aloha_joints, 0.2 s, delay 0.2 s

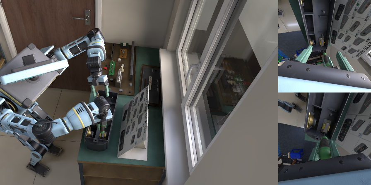R joints 136 8 -88 64 100 -99 -79, 593 -33 221, 2 0 -100, 69 72 2, 29. L joints 156 46 -97 115 -76 71 163, 499 135 289, 37 -30 -88, 93 11 36, 80. Torso joints 336. Base. Camera 943 -758 1461, -15 65 -75, 92 36 13
[2.717, 0.807, -1.692, 2.006, -1.329, 1.247, 2.852, 0.73, 2.377, 0.145, -1.534, 1.119, 1.742, -1.730, -1.385, 0.27, 0.336, 0.000, 0.000, 0.000]

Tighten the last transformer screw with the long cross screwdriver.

[2.721, 0.806, -1.689, 2.005, -1.325, 1.251, 2.852, 0.73, 2.365, 0.136, -1.500, 1.096, 1.731, -1.758, -2.302, 0.00, 0.334, 0.000, 0.000, 0.000]
